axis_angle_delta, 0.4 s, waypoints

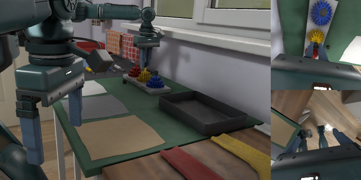R 334 -113 130, 0 0 -100, 0 -100 0, 110. L 333 621 100, 0 0 -100, -77 -64 0, 17. Base. Camera 530 -422 327, -21 92 -32, 97 23 3

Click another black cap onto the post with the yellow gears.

left position: 0.1 0.1 -0.4; gripper: 0.0
